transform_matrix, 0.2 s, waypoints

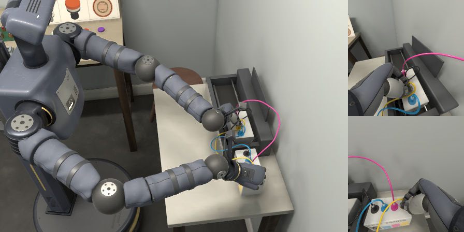R 758 -163 129, 14 53 -84, 98 -22 2, 0, tips 17 37 126, 16 53 126, 6 44 67, -10 42 59, -22 41 53. L 709 51 124, 55 12 -83, 21 -98 0, 0, tips 18 -38 125, 16 -54 126, 6 -44 67, -10 -41 59, -22 -40 54. Base. Camera 595 -853 1190, -9 65 -76, 99 10 -3
right matrix: 0.170 0.975 0.141 0.758 0.819 -0.219 0.530 -0.163 0.548 0.025 -0.836 0.129; gripper: 0.000; thumb: 0.017 0.037 0.126; index: 0.016 0.053 0.126; middle: 0.006 0.044 0.067; ring: -0.010 0.042 0.059; little: -0.022 0.041 0.053
left matrix: 0.810 0.211 0.548 0.709 0.174 -0.978 0.118 0.051 0.560 -0.001 -0.828 0.124; gripper: 0.000; thumb: 0.018 -0.038 0.125; index: 0.016 -0.054 0.126; middle: 0.006 -0.044 0.067; ring: -0.010 -0.041 0.059; little: -0.022 -0.040 0.054
base: 0.000 0.000 0.000

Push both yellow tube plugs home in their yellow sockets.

right matrix: 0.186 0.975 0.119 0.761 0.825 -0.220 0.520 -0.166 0.534 0.001 -0.846 0.097; thumb: 0.016 0.049 0.122; index: 0.017 0.044 0.123; ring: -0.010 0.042 0.058; little: -0.021 0.041 0.053
left matrix: 0.829 0.210 0.518 0.712 0.180 -0.978 0.109 0.050 0.529 0.003 -0.849 0.098; thumb: 0.016 -0.051 0.121; index: 0.017 -0.044 0.123; little: -0.021 -0.041 0.053
